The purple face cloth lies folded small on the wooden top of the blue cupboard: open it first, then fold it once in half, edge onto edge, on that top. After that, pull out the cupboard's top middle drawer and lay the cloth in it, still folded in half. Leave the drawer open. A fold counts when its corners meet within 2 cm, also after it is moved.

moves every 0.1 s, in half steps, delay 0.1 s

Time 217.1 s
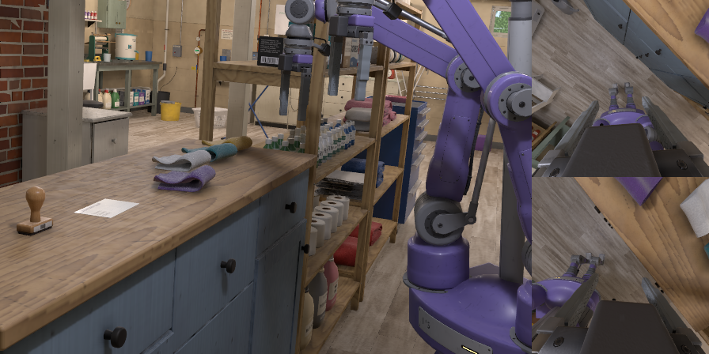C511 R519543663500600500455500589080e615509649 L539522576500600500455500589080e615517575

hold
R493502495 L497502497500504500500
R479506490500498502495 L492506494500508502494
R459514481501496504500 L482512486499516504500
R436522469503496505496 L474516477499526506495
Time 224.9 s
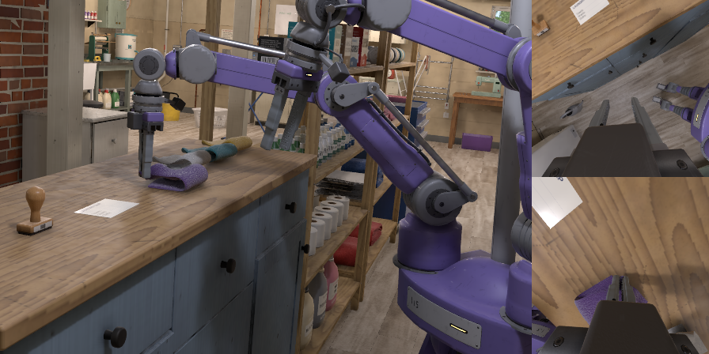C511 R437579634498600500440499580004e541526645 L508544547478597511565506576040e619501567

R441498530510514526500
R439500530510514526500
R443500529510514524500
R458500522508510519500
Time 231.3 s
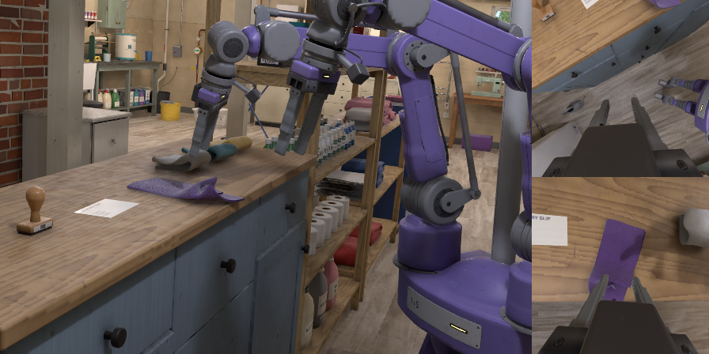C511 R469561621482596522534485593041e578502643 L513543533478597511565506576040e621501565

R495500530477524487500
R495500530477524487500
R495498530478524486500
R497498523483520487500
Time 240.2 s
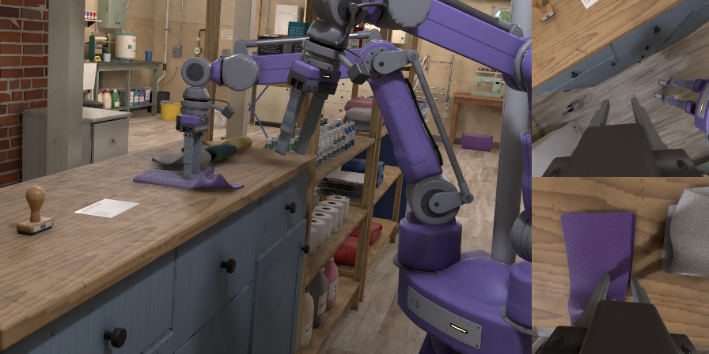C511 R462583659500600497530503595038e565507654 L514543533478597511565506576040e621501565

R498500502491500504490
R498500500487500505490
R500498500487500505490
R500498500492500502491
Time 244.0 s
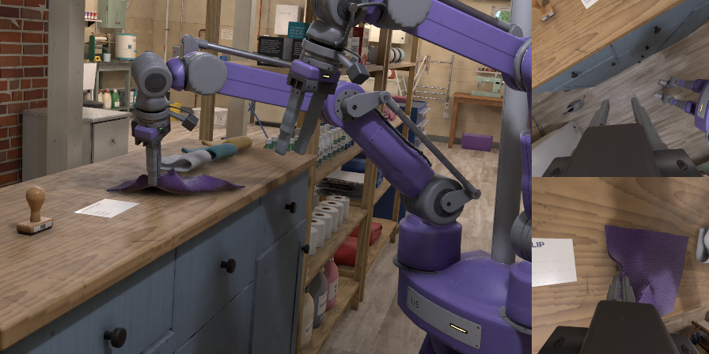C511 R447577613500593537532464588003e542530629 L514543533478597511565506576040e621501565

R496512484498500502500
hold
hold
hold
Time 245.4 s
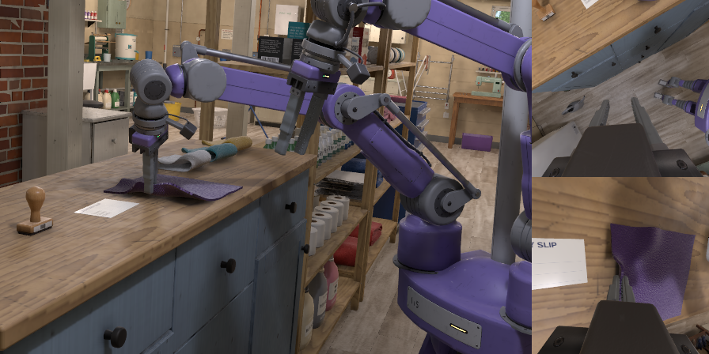C511 R446581609498593537533466588003e542531627 L514543533478597511565506576040e621501565

R500500498
hold
hold
hold
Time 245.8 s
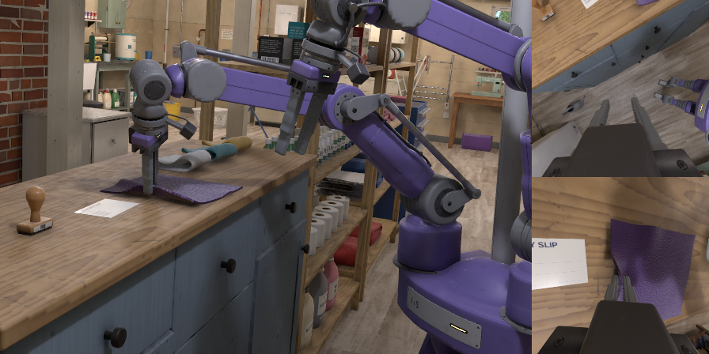C511 R446581609498593537533466588008e542531627 L514543533478597511565506576040e621501565

hold
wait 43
R500500500500500500512
R500498498
R500496498500500500520
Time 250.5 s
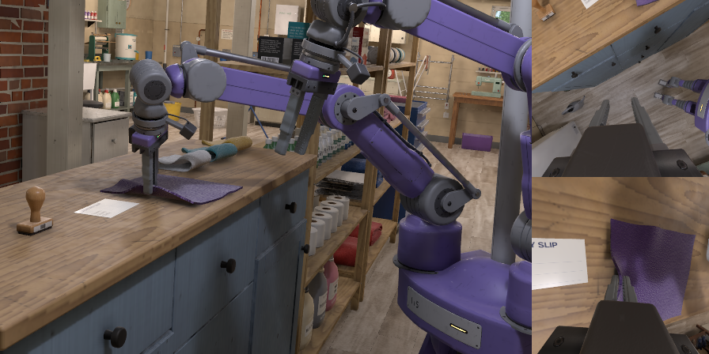C511 R446581609498593537533466588008e542531627 L514543533478597511565506576040e621501565

R499492496496500501500
R497486495493500504510
R502476500485498505500
R512468506479494505500
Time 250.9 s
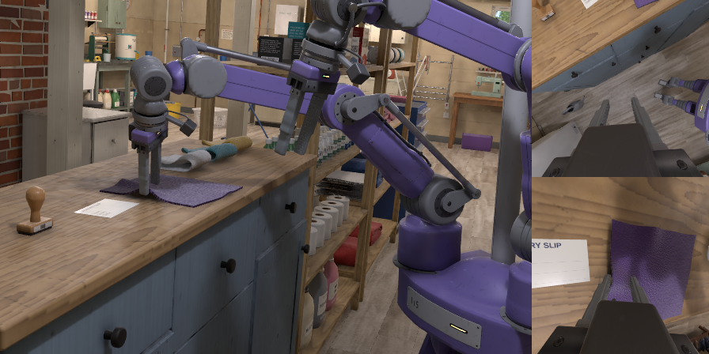C511 R445579608497594534534469589038e542531627 L513543533478597511565506576040e621501565

R518468514480484502500 L497500507500504500500
R521478520489472498500 L490504519498508500500
R522488524495464495500 L477510536497516503500
R525492527497462495500 L465516555495526503500
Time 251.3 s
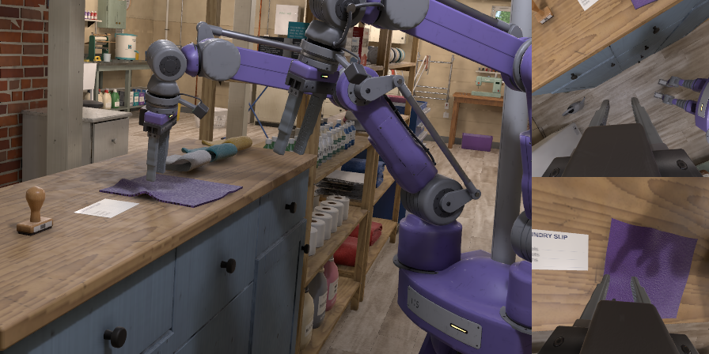C511 R449573610492597521523481595038e550520633 L513544535478597511567507574040e620501565

R528490533497464495500 L458520569493532504500
R532490534497464495500 L456520576491534504500
R532492532499464494500 L454520578493536504500
R532492532499464494500 L454520578493536504500
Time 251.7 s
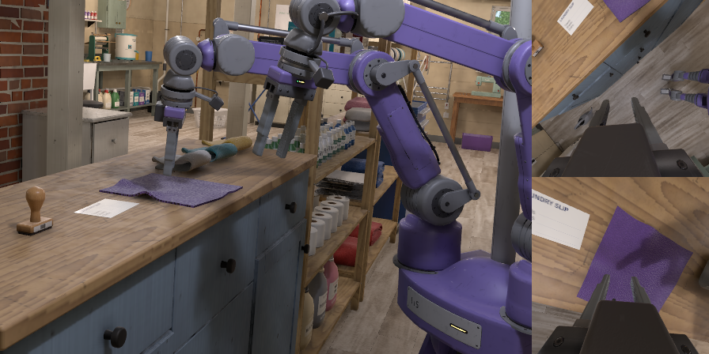C511 R455571617491598516495483598038e559511639 L504547548478597510581512557040e617502567

R530492532497464495500 L452520577493534506500
R530490534496464493500 L454520576493534506500
R532490534498464492500 L456520576493536504500
R532492532499464494500 L454520576493536504500
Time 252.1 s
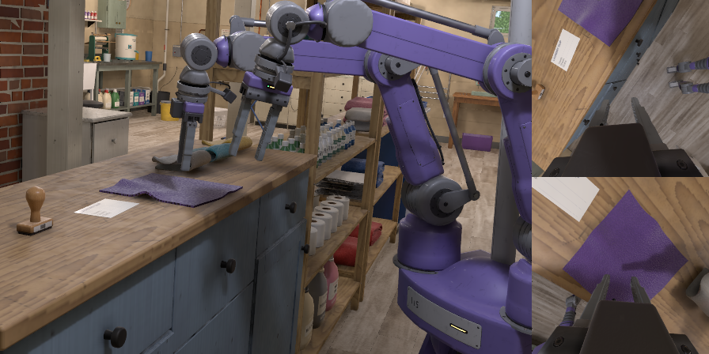C511 R461569624491599512467486593038e568506643 L494552565478597511593518532040e610504570

R532492532497464495500 L454520576493536504500
R532490532497464495500 L454520576493536506500
R532490534497462495500 L454520578493534506500
R532492534497462495500 L454522576493534504500
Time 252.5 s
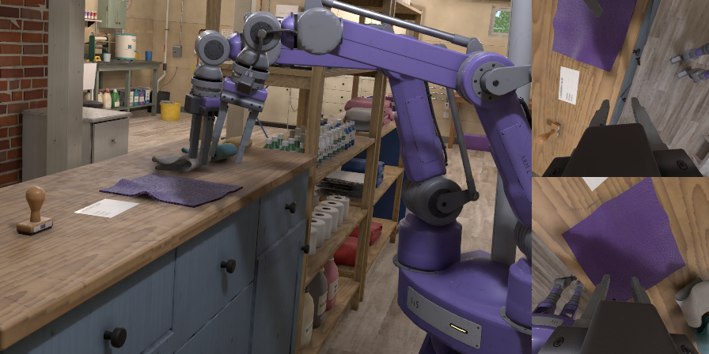C511 R468567631493599508443489581038e575502647 L484556582478597511598521505040e600509574

R532492532499464494500 L455520574493534504500
R532492532499464494500 L457520571493534506500
R532490532496464493500 L464516559495528505500
R532490534496464493500 L476510540497518503500
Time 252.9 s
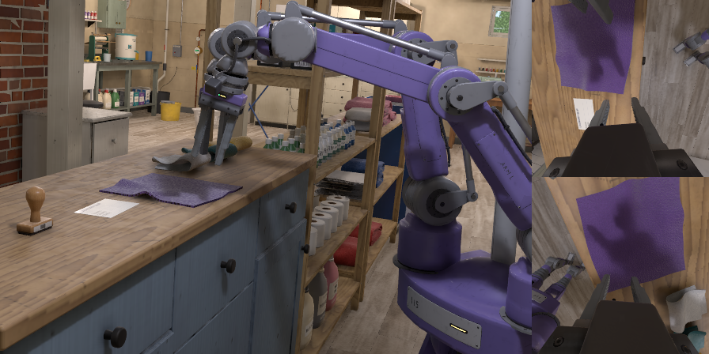C511 R474566637495600505424493565038e582500649 L475560596478597511595523482040e589518580

R532492532499464494500 L486504522498510500500
R531492530499466496500
R526492525497472497500 L500500500
R519494518499480496500
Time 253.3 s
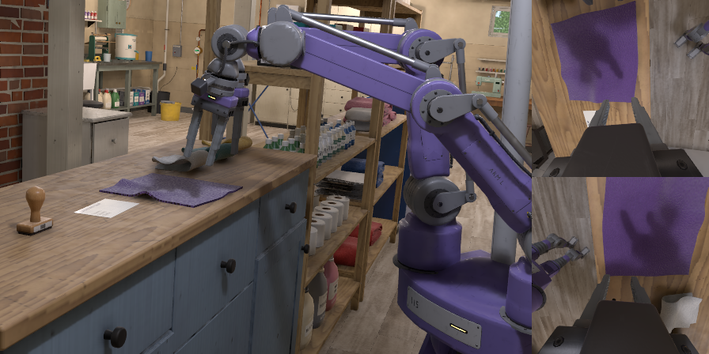C511 R482563645498600501408498539038e587499650 L470562604478597511592524469040e583523582

R509498510500490498500
hold
hold
R500502498 L500502500
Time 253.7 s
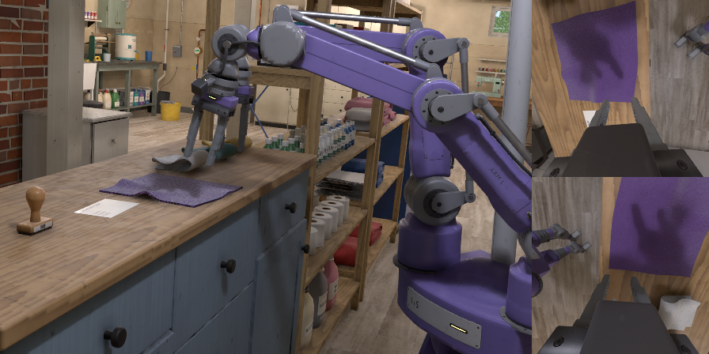C511 R485563648500600500405500530038e589498651 L470562604478597511592524469040e584523582

R503510497 L500510498500502498500
R505524495500504502500 L499524496497502495500
R506544490503508503500 L496544493493504489500
R509560488503508505500 L495560489491508486497
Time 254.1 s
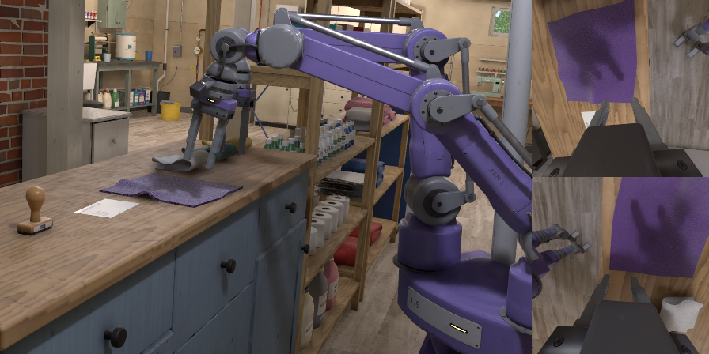C511 R485565647499600500405499532038e590498651 L470565603480597510592522468040e583523582

R511564487504510507500 L495566487488508484500
R511560487502510508500 L498560490488508484500
R506544492 L501542494493506489500
R503526495500502502500 L499526496
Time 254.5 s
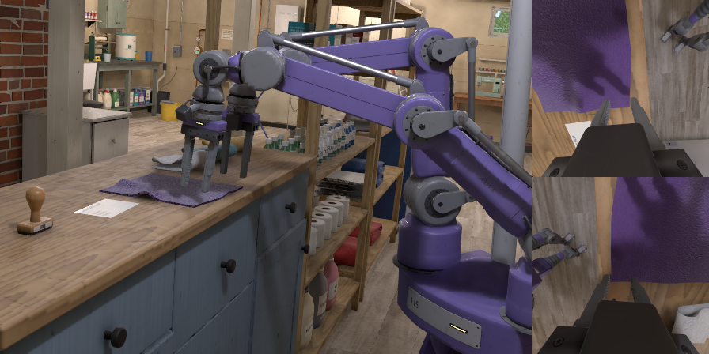C511 R487578645494600503408494538038e593498651 L469578601491600504592509462037e576532584

R502518498 L500520498
R502516498 L500518500
R502512500 L500512500
R500508500500500500494 L498508500500500500495
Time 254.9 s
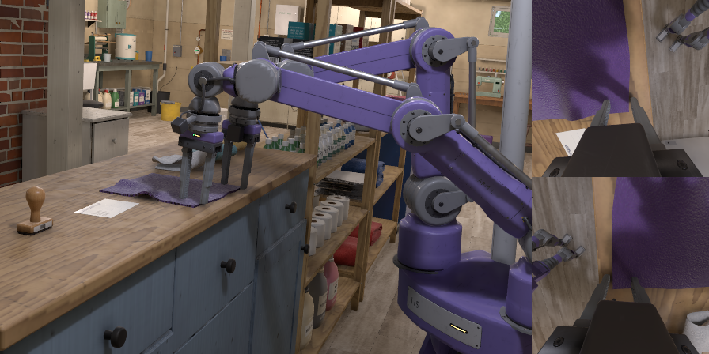C511 R488583644493600503408493539038e593498651 L469583600493600503592507461037e575533584

R500504498 L500504502
R500502498500500502488 L500502502500500502490
L498502502501500504500
R500502502503500503490 L498502500503500505492
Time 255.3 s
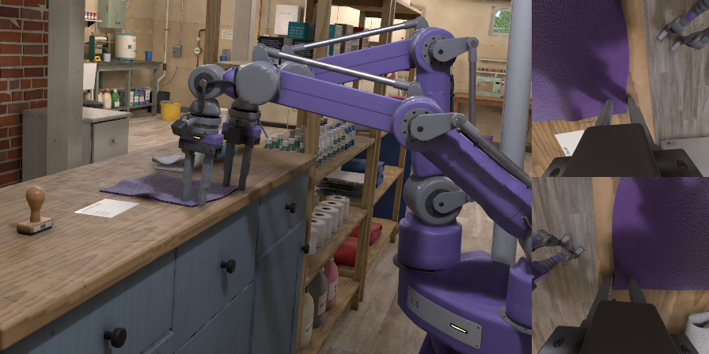C511 R488584644493600503408492539028e593498651 L469584601493600503592507461027e576532584

R498502500504500507490 L498502500504500507500
R498502498504500509490 L498500500504500509491
R498498500505500511490 L498498500505500511491
R498498502505500511493 L498496498505500513495
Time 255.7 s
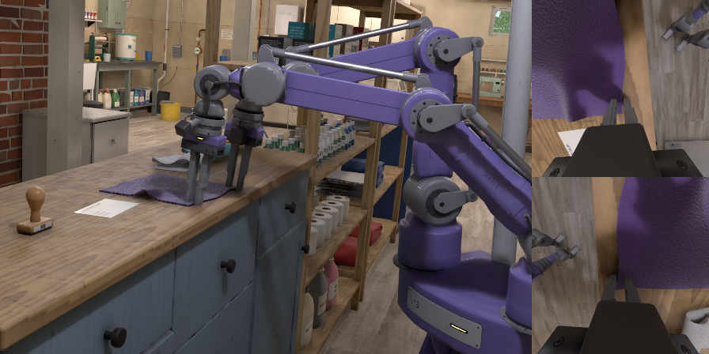C511 R488584644489599505409488539015e596497651 L469584601489599505591512461012e580527582

R498498500504500507494 L500496500
R499498496
R498500498
R498502502 L498500498
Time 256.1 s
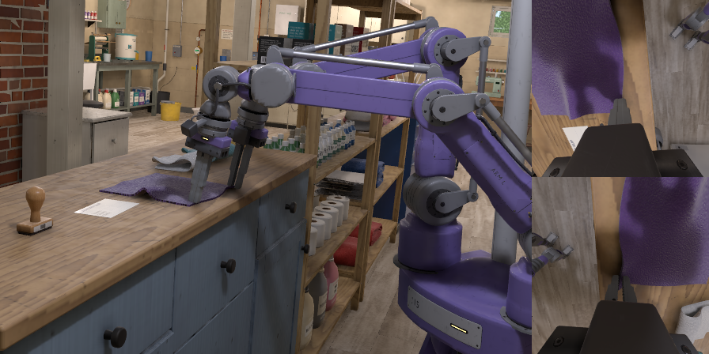C511 R488583644482598508410480538007e599497651 L470583601482598508590520461000e584523581

hold
hold
hold
L500496500500500500520
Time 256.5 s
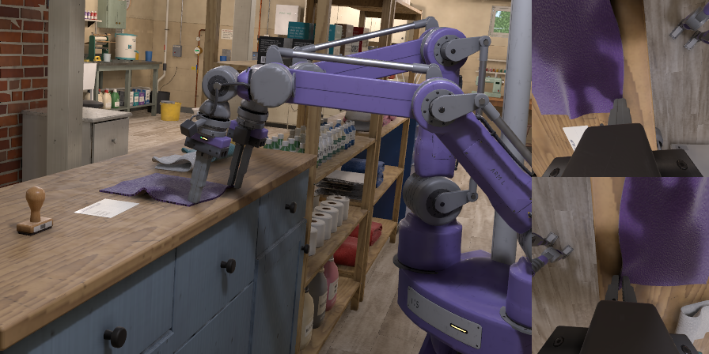C511 R488583644482598508410480538007e599497651 L469583601482598508590519461000e583523581

L498494500500500500538
L492494502499500496500
L487496505496500491500
R498502500500500500500 L487500507496500491500
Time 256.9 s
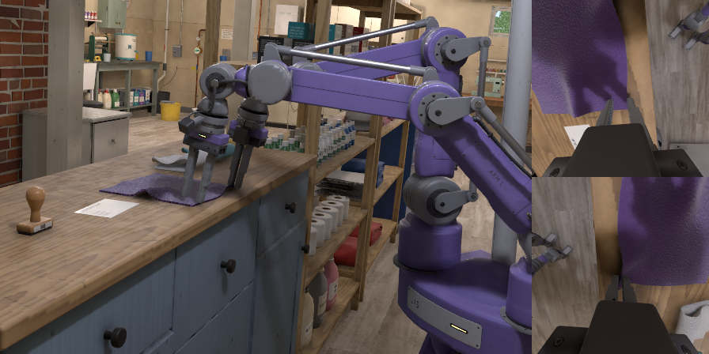C511 R488583644482598508410480538007e599497651 L468582601484598507590517461032e582524582

L491502506496500493500
L494500501
R500502500 L498500500
hold
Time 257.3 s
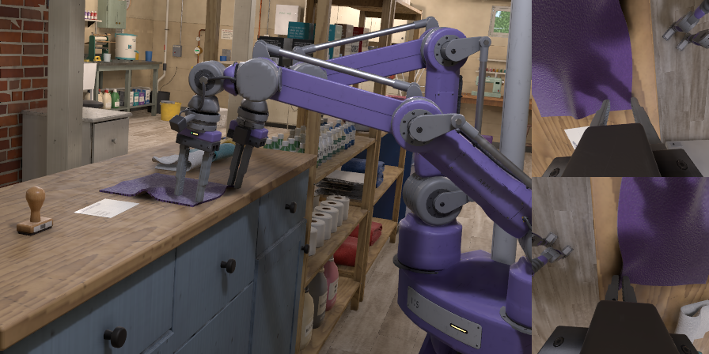C511 R488583644482598508410480538007e599497651 L466582602489599505591512461038e575533584

L500500500
L500500500500500498500
L502504498499500494500
L505508497496500491500
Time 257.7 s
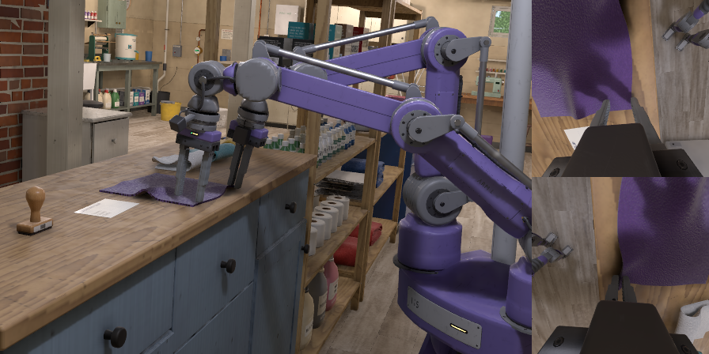C511 R488583644482598508410480538007e599497651 L467582602490599505591511461038e575533584

L504510499
L502510502
L500508500
L500508498
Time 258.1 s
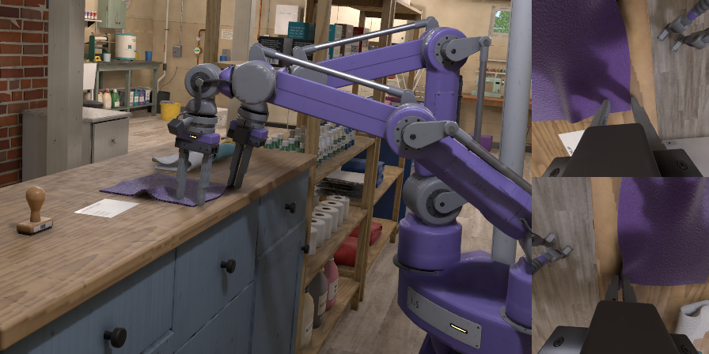C511 R488583644482598508410480538007e599497651 L468584601493600503592507461038e573536585

L498512500
R500500500 L498500500
hold
hold
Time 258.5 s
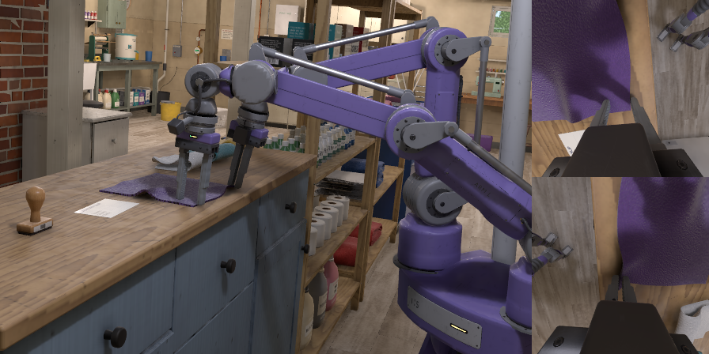C511 R488583644482598508410480538007e599497651 L468583601493600503592507460038e573536585

hold
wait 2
L500504500500498498500
L500506502500498498494
L498504500500500500500
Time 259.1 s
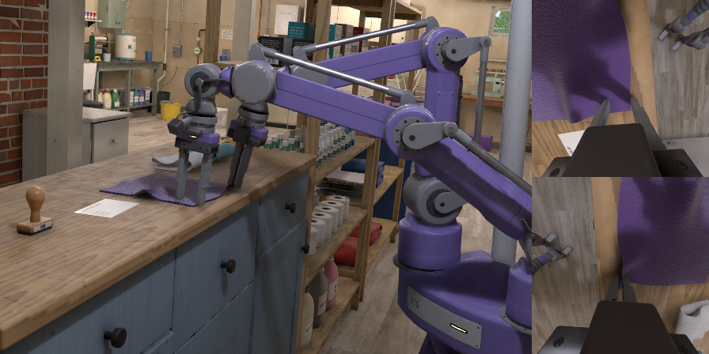C511 R488583644482598508410480538006e599497651 L468584601493600503592507461038e572537585

L498504500503500503490
L500504500503500503490
L498504502503500505490
L498504500503500505490
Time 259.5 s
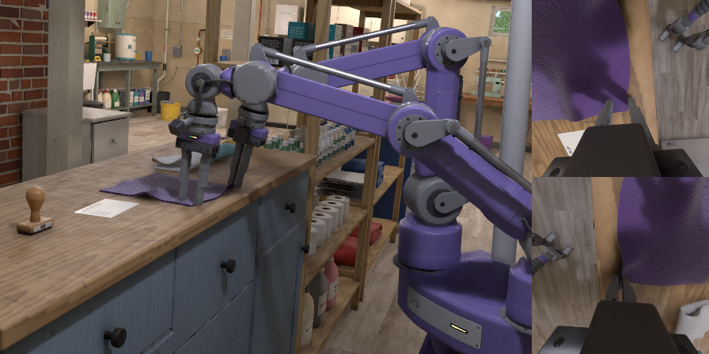C511 R488583644482598508410480538006e599497651 L468584601493600503592508461027e574535584

L498504498501500506494
L498504500501500506500
L498502502504500507493
L498500500504500509493
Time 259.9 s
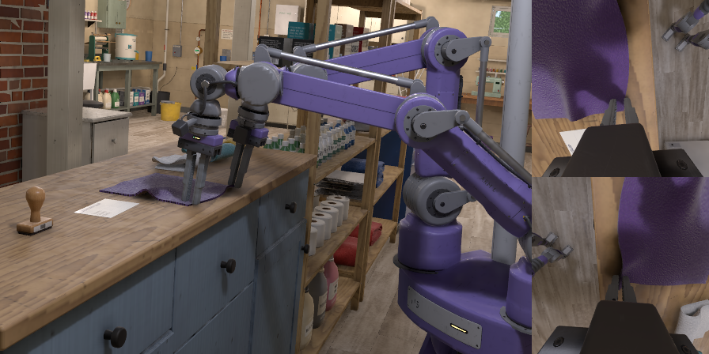C511 R488583644482598508410480538006e599497651 L468584601489599505591512461013e577530583

L498500498504500509495
L498498498503500505500
L498498500503500503500
L500498500500500502500
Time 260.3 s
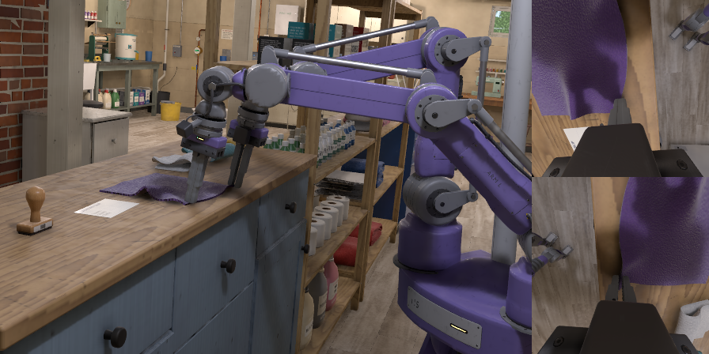C511 R488583644482598508410480538006e599497651 L468583601483598508591519462000e581525582

hold
hold
L498500498
hold
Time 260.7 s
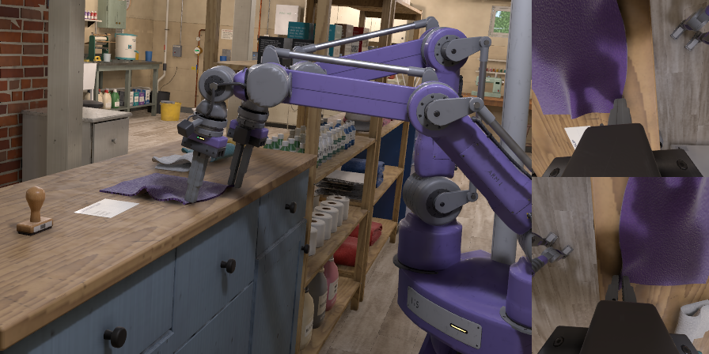C511 R488583644482598508410480538006e599497651 L468583601482598508590519462000e582525582

hold
L502498500500500498520
L504494499497500495534
L507494496496500491500
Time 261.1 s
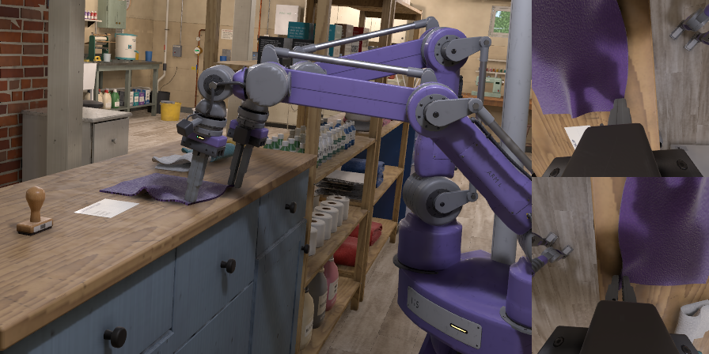C511 R488583644482598508410480538006e599497651 L468583601483598507591518462000e581525582

L509500496495500489500
L509504494495500489500
L505508497496500491500
L502510500497500495500
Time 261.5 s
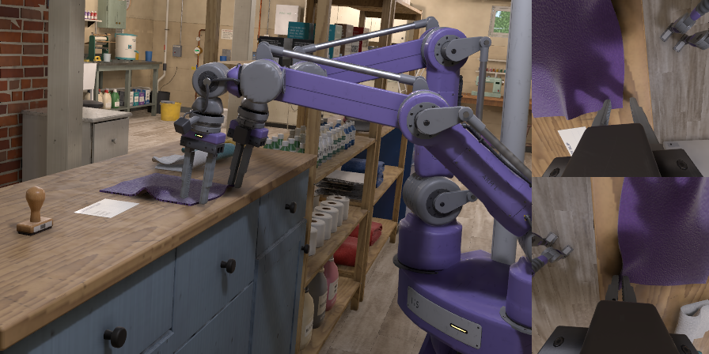C511 R488583644482598508410480538006e599497651 L469582600490599504592511461034e578529583

L502510500499500496500
R502502500500498500500 L506506499499498496500
R505502497500496500500 L513502495500496498500
R511500495500492500500 L527502492500492500500
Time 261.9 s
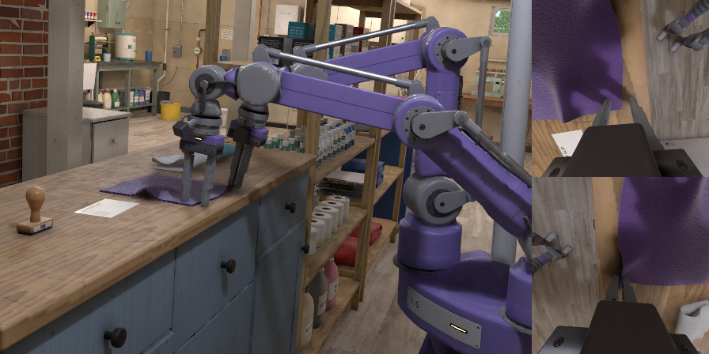C511 R488583644482598508409480537006e599497651 L470584600494600503592507462034e576531583

R517498494500490500500 L539502489500490502500
R521498493500490500500 L541502489502490508500
R519498494500492500490 L535504490505492515500
R515500495 L527506492509496523500
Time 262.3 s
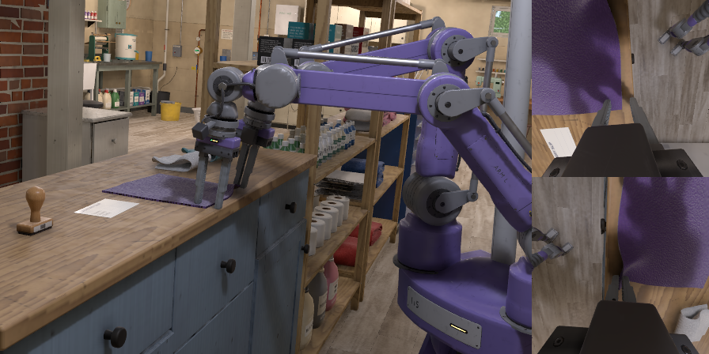C511 R492582643481598507407480531006e603497652 L478584598489599504594512469033e586520581

R513500495 L521510493511498530500
R511500495 L519512494512500534500
R509500496 L513506495512500536500
R508500498 L507506496512500534500
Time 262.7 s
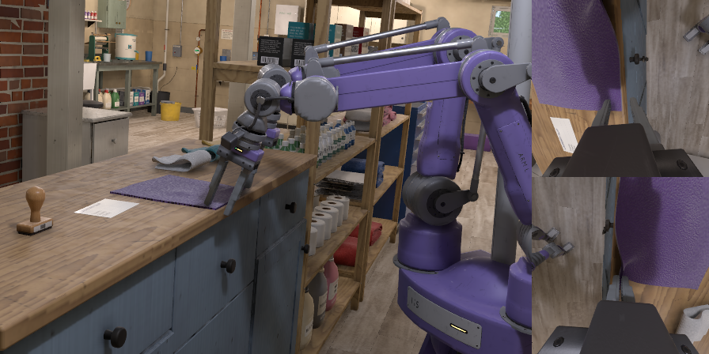C511 R494582642481598507407479530003e606497652 L482585597469595510590533471034e603508577

R506500499 L503506497512500534500
R505500497 L502506498510500535500
R505500497 L503504497509500533500
R504502499 L503504497507500523500
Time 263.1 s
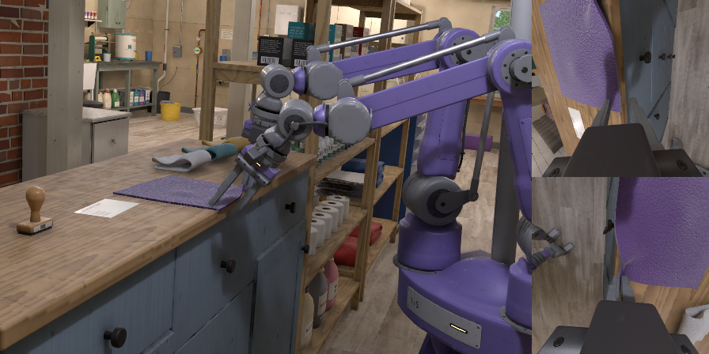C511 R496582641481598507407480530003e608497653 L483586596443580518576560476035e615502575

R502502500 L502502498505500513500
L500500500503500505500
L500502500500500502500
hold
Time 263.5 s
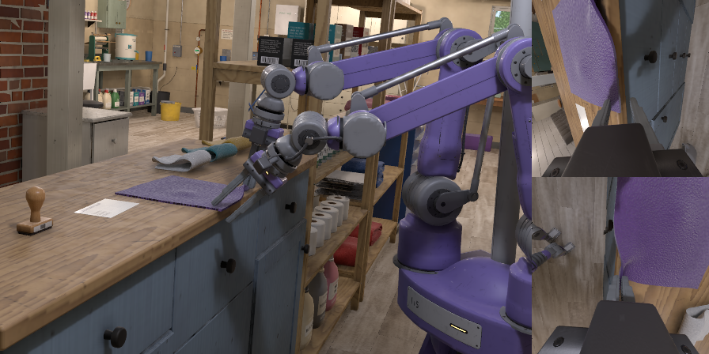C511 R496582641481598507407480530003e608497653 L484587596435573521570568478034e618501574

hold
L498498500500500500490
L498498500500500500480
L496496501
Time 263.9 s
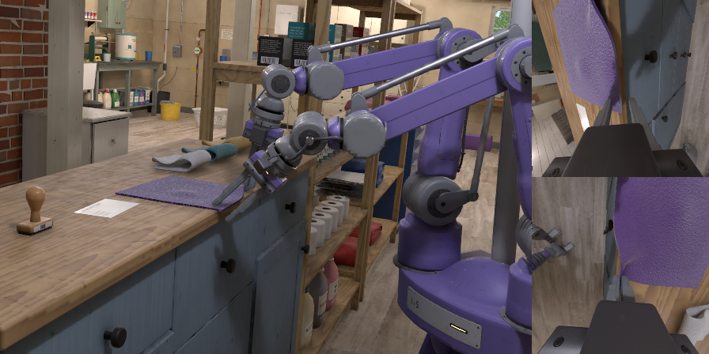C511 R496582641481598507407480530003e608497653 L484586596435573521569569478024e618501574

L498498500500500498482
L496498501
L500502500
L500504500
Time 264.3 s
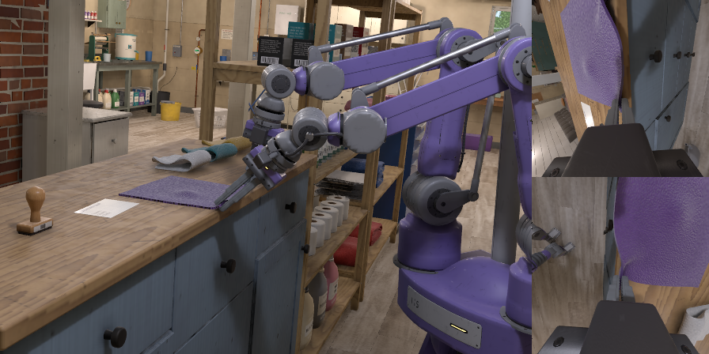C511 R496582641481598507407480530003e608497653 L483583596433572521568570479004e619501574

L500504500
L500502500
L500500500
hold
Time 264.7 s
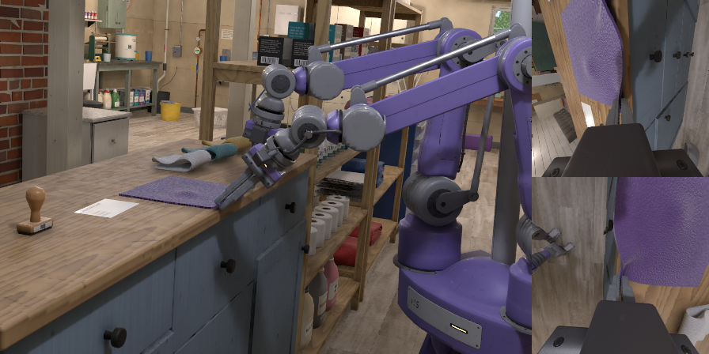C511 R496582641481598507407480530003e608497653 L483583596434572521569569478003e619501574

hold
R502494500500498498500 L502494500499500494500
R506484499499498494500 L504486501497500486500
R510470500496500491500 L507470503493500479500
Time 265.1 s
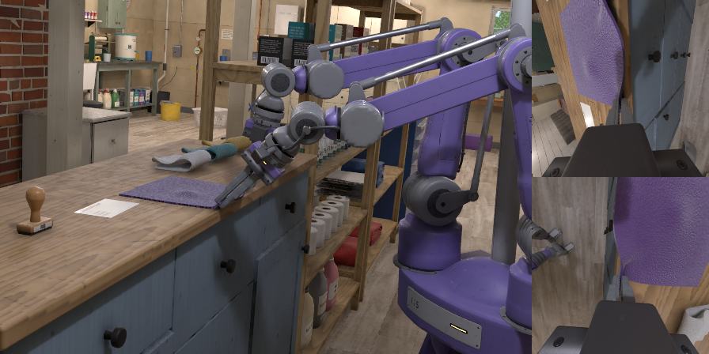C511 R496581641481598507407480530003e608497653 L483582596436574521571567478003e619501574

R510458500495500489500 L509456502490500474500
R512446499495500487500 L510446500489500468500
R514440499495500489500 L510440498490500465500
R514434497498500490500 L512436497490500465500
